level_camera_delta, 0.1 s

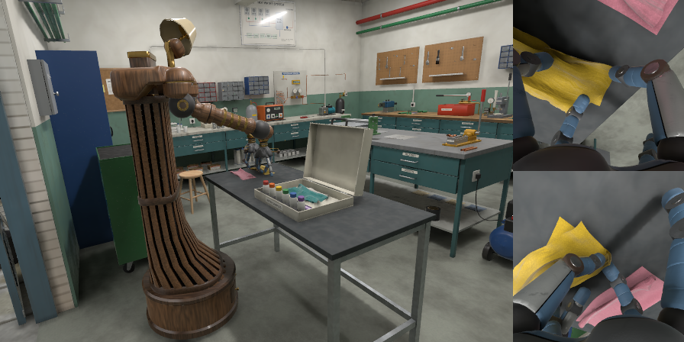R 30 562 2114, 0 100 0, -93 0 -37, 0, tips 0 1 176, 116 0 177, 0 21 175, -116 -1 177. L -55 561 2295, 0 100 0, -95 0 -31, 50, tips 0 34 179, 143 1 160, 0 -35 179, -146 0 157. Base. Camera 590, -1 26 97, 100 5 0

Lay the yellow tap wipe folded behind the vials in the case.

R500500500500500500499t500515489i500500500m500479488r499501499 L500507500500500500499t500500500i503500497m500500500r501500500 B500500500
